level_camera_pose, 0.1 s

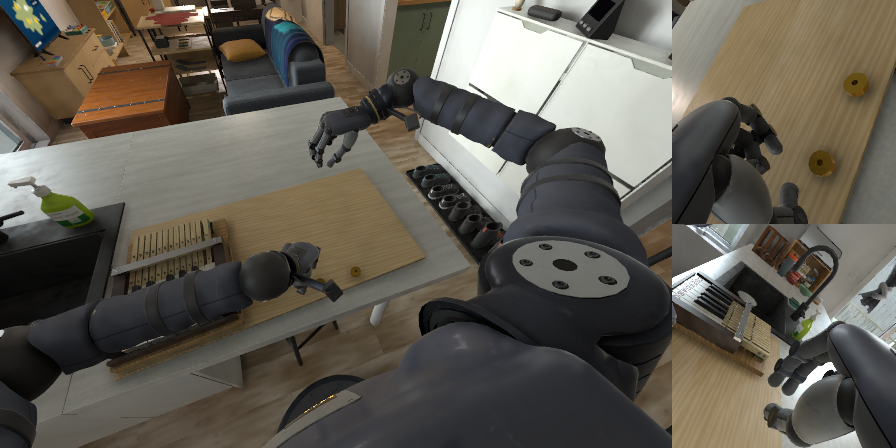R -25 366 471, -41 90 -14, -86 -43 -28, 14, tips 15 32 124, 24 61 125, 6 61 126, -10 40 66, -21 39 59. L -62 537 263, -1 100 0, -29 0 -96, 17, tips 17 -25 107, 17 -69 108, 6 -44 74, -10 -40 66, -21 -39 60. Base. Camera 1498, 0 79 62, 100 0 0
R494591368459590486414457472014t500500500i500500500m500500500r500500500l500500500 L484634316499600500471500404017t500500500i500500500m500500500r500500500l500500500 B500500500

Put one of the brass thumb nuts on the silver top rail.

Rt500500501 L489638315500600500466500406017m500500499
